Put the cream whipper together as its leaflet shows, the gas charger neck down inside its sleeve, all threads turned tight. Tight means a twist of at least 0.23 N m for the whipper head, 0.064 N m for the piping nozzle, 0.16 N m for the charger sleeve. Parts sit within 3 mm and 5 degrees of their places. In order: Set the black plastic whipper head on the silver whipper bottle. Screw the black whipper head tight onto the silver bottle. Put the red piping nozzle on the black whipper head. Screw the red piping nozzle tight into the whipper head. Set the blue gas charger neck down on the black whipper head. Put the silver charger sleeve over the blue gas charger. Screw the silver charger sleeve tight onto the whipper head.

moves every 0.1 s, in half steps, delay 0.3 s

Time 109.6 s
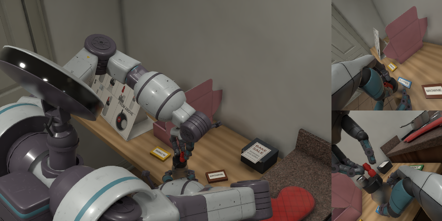C537 R501809542510538592599500490060t522516653i530596655m507596655e552739446 L504779539502600500560499420020t521463654i534422654m509422655e429683571

hold
L499502498t500497500i500501500m500501500
L498498497t500494500i500504500m500505500
L498496497500502500500t500494500i500504500
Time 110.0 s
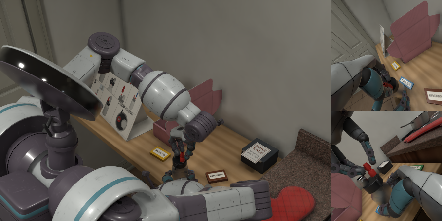C537 R500809542510538592599500490060t522516653i530596655m507596655e552739446 L504779539500600500564500424020t521463654i534422654m509422655e433680569

L498496497t500494500i500505500m500505500
Lt500499499i500505500m500501499
Li500505500m500500499
L500500500500506500500t500496499i500501500m500502499
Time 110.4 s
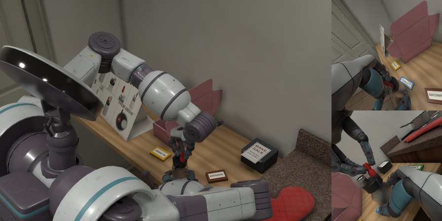C537 R500809542509538592599500490060t522516653i530596655m507596655e552739446 L504779538500600500564500423012t522458654i534426654m509426655e433680569

L500500500500540500500t500490498i499502499m500504499
L500500500500580500500t501487497i499503498m500505498e466464511
L497500499500606500500i499505498m500505498
L496500498500612500500t500488496m500506498e429452520
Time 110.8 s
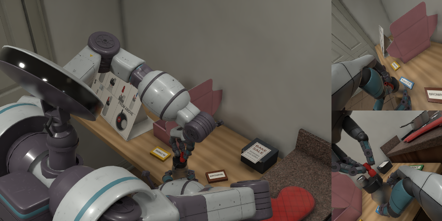C537 R500809542509538592599500490060t522516653i530596655m507596655e552739446 L504779538500600500560500420009t522457653i534429655m509427654e433679569

L497500499500614500500t500487496i499506498m500507498
L499500498500614500500m499507497e396462522
L497500499500614500500t500487496e386468522
L497500499498614501500e388470516
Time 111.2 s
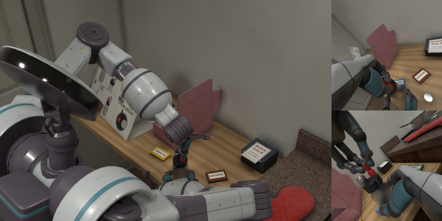C537 R500810542509538592599500490060t523516653i530596655m507596655e552739446 L504779538500600500491500400006t522454653i534429654m509427654e423672572

L496504501497612499500e391474511
L497502502497606499500
L497500502497586499500e452458494
L498502501496560498500e486458490
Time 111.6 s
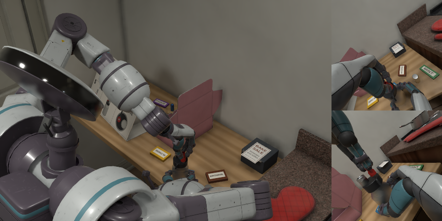C537 R500810541509538592599500490059t523517653i530597655m507596655e552739446 L503779537498600501422499438005t522454653i534430654m508428654e404664575

L500502500496544498500
L500502500497538499500
L501502502498536501500e529456483
Rt501535493m500489497 L499502503498536501500e524470486
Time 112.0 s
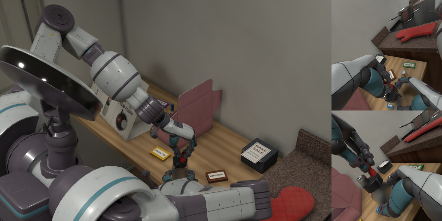C537 R500810542509538592599500490059t523517653i530597655m507596655e552739446 L503779537500600501401500488005t522454653i534430654m508428654e394655574

L498502501498534501500e508486494
L498502501500528500500e500500500
L500504500498522501500e507502500
L500502500498520501500e507504500
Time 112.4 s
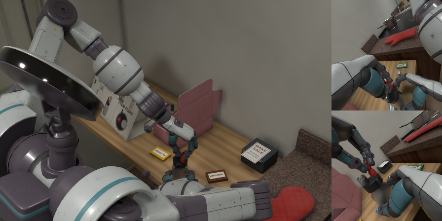C537 R500809541509538592599500490059t523516653i529597655m506596655e552739446 L503778538500600500401500514005t523454653i534430654m508428654e398647571

L500502500500522500500e498510504
L502502499500522500500e486530512
L502504499498522501500t499488496
L500504500498522501500
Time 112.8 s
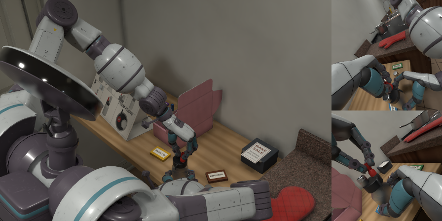C537 R500809541509538592599500490059t522517653i529597655m506596654e552739446 L503778538500600500405500530005t523454653i534430654m508428654e398647571

L498504501498522501500
L500504500500520500500
L499504498500524500500
L501504497498540501500
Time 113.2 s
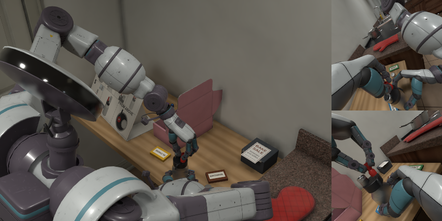C537 R500809541509538592599500490059t522517653i529597655m506596654e552739446 L503778538500600500411499545005t522454653i534430654m508428654e392657575

L500504500498558501500e498582511
L498504501498568501500
L499504503498582501500e546556503
L502504499499598503500t498488496m500507497
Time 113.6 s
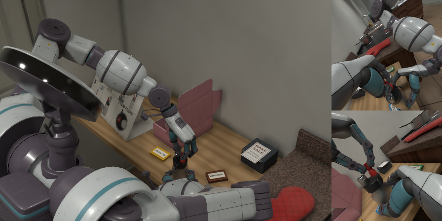C537 R500809541509538592599500490059t522517653i529597655m506596654e552739446 L503778537500600501424499565005t522454653i534430654m508428654e388670578

L503504498499610503500
L504504499498614504500
L503502501501614504500e618514478
L502502499502614506500e616496472
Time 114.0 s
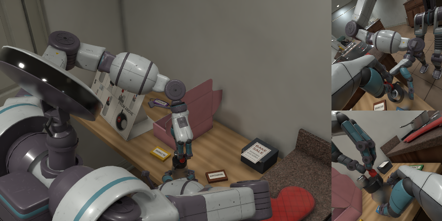C537 R500809541510538592599500490059t522517653i530597655m506596654e552739446 L502778538501600501476499597005t522454653i534430654m508428654e395682578

L502502499503614505500e610486469
L503502498503614505500e601474467
L503502501503582505500
L500502500502538503500e536484485
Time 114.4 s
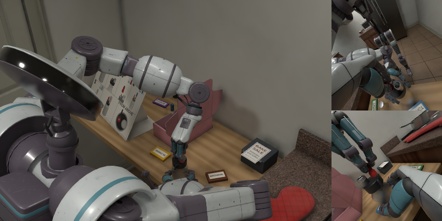C537 R500809541510538592599500490059t521516653i530596655m506596654e552739446 L503778538501600499554500584005t522454653i534430654m508428654e416686575

hold
hold
L498502501501502502500t498489497i499504499
Lt499495499i499502500m500503499
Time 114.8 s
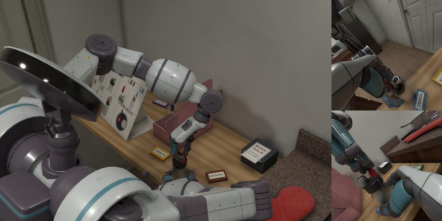C537 R500809541510538592599500490059t521516653i530596655m506596654e552740446 L503779538501600499586500550005t522454653i534430654m508428654e430683570

L502502499t501500500i500499500m500499500
L500500500500494500500t500500499
L497490499502454499500t500500499i500499500m500499500
L497478499502412499500t500501500i500499500m500499500e434500523
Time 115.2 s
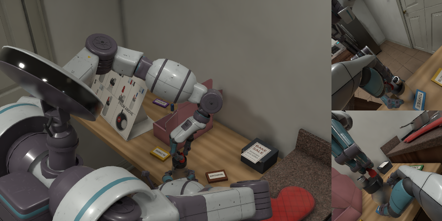C537 R500809541510538592599500490059t521516653i530596655m506596654e552739446 L503779538500600500587500549005t522455653i534430654m508428654e430682570

L497474502499388498500t500501500i500498500m500498500e411494529
L498480501498384497500t500506500i500495500m500495500e397492529
L497492499498386497500i500495500e387498526
L499496498498386497500i500496500m501498500e384494521
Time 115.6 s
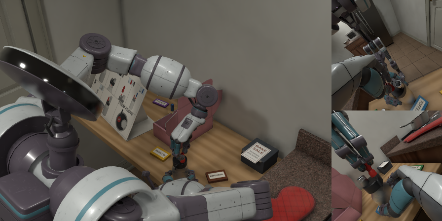C537 R501809541510538592599500490059t521516653i530596655m506596654e552739446 L503776538500600501560499580009t522457653i534429654m508426654e424683572

L499498498498386497500e385482516
L497500499499388496500i500498500
L499498498499404496500e419460502
L500496500498422494500
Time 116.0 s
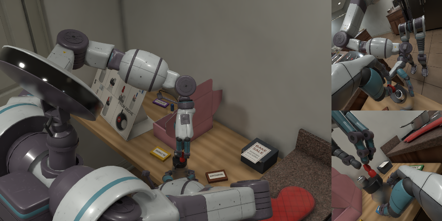C537 R500809542509538592599500490059t521516653i530596655m506596654e552739446 L503774538499600501483499598019t522462653i534423654m509422654e403680577

L502498499499432496500e470434491
L502498499499444496500
L502496499501460497500
Rt504534493 L499500498501472497500
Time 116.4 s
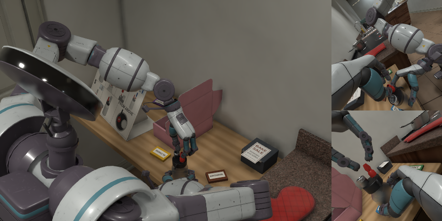C537 R500809542509538592599500490059t521516653i530596655m506596654e552739446 L503774538499600500427499568020t522462653i534422654m509422654e388672578

L500500500501476497500e525440483
L500500500502478499500
L501498502502478499500e541426475
L500500500500478500500e535436476
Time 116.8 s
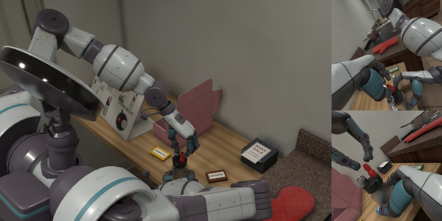C537 R500809542509538592599500490059t521516653i530596655m506596654e552739446 L503774538500600500411500545020t522462653i534422654m509422654e388660576

L500500500500478500500e521466485
L499498498500478500500e496504501
L499500498500476500500
L500502500500462500500
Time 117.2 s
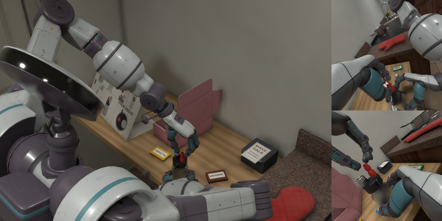C537 R501809541509538592599500490059t522516653i530596655m506596654e552739446 L503774538500600500405500530020t522462653i534422654m509422654e395646571

L500500500502446499500e438610533
L499500503502434499500
L503496501501426497500
L503498498501414497500e520560511
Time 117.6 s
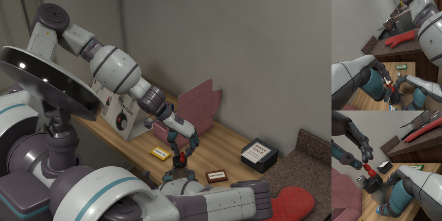C537 R501809541509538592599500490059t522516653i530596655m506596654e552739446 L503774537499600499400499508020t522462653i534422654m509422654e389654574

L503500498503404498500
L503500498503396498500e591532499
L503500498502390499500e615524492
L503500498503388501500
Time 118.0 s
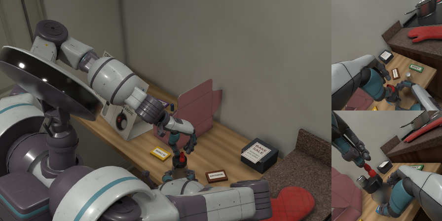C537 R500809542510538592599500490059t522516653i530596655m506596654e552739446 L503774538500600499412499453020t522462653i534422654m509422654e386671578

L501506497502386503500e626534479
L501510497502386503500e618540475
L501516497502388503500e608536470
L498528497501388504500e606508467
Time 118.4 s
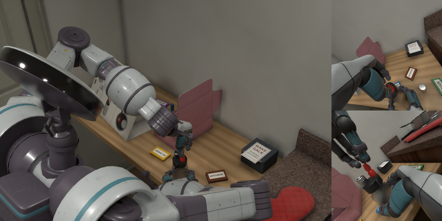C537 R500809542510538592599500490059t522516653i530596655m506596654e552739446 L504774538502600499471499404020t522462653i534422654m509422654e405678577

L501524497501398504500e593472463
L501514497501436504500e560472474
L501502497e525484488
L496502498499496503500
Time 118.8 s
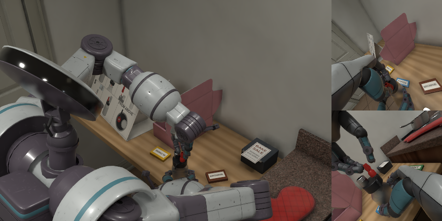C537 R500809542510538592599500490059t522516653i530596655m506596654e552739446 L504778538502600500549499413020t522462653i534422654m509422654e426683572

hold
hold
L500498500498502501500t499499500m500502500
L498498501t499496500i500503500m500504500
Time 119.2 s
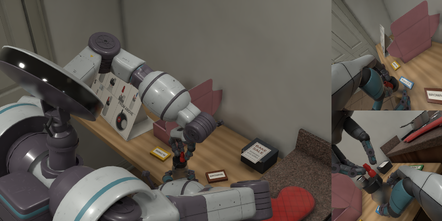C537 R500809541510538592599500490059t522516653i530596655m506596654e552739446 L504779538501600501564500424020t522462653i534422654m509422654e433680569

Lm500505500
Lt500496500i500503500m500505500
Lt500496500i500503500m500505500
L500500500500508500500i500503500m499500500
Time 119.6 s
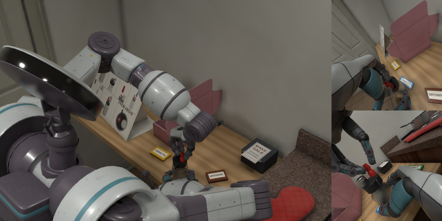C537 R500809541509538592599500490059t522516653i530596655m506596654e552739446 L504779538500600500564500423015t521460653i534423654m509425654e433680569

L500500500500544500500t500501500i500504501m500499500
L499500498501582502500e466464511
L499500498501604502500t500495499i499501499m500503499e450452515
L498500497500610500500t502482495i498506497m499508497
